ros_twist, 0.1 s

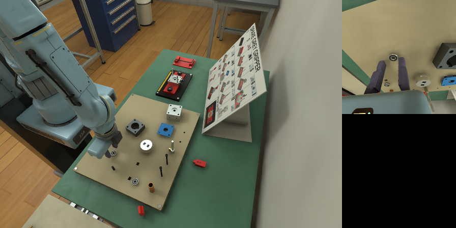R 391 -80 31, 0 -1 -100, 0 100 -1, 30. Base. Camera 712 -303 602, -26 58 -77, 92 38 -2

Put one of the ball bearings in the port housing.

twist: {linear: {x: -0.001, y: -0.004, z: -0.035}, angular: {x: 0.00, y: 0.00, z: 0.00}}
gripper: {position: 0.030}
cmd_vel: {linear: {x: 0.000, y: 0.000}, angular: {z: 0.00}}
